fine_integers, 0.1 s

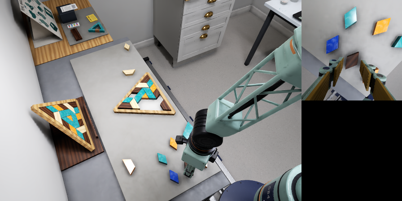R 516 32 59, -1 0 -100, -22 -98 0, 50. Base. Camera 582 345 926, 19 -55 -81, -95 -31 -1
51630,3191,5913,-31197,3493,116,4962,0,0,0

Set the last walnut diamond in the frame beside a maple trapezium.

51630,3190,5013,-31192,3489,52,4960,-3,6,0
